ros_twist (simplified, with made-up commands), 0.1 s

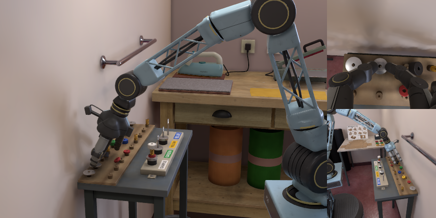R 732 -66 36, 43 -8 -90, -18 -98 0, 14, tips 0 -19 176, 30 120 161, 0 17 179, -30 120 161. Camera 495 1294 607, 2 -96 -28, -100 -2 0

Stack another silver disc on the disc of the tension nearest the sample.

twist: {linear: {x: 0.000, y: 0.000, z: 0.060}, angular: {x: 0.00, y: 0.00, z: 0.00}}
gripper: {position: 0.000}
thumb: {thumb_x: 0.000, thumb_y: -0.030, thumb_z: 0.010}
index: {index_x: 0.000, index_y: -0.028, index_z: 0.024}
middle: {middle_x: 0.000, middle_y: 0.040, middle_z: 0.020}
ring: {ring_x: 0.000, ring_y: -0.023, ring_z: 0.018}
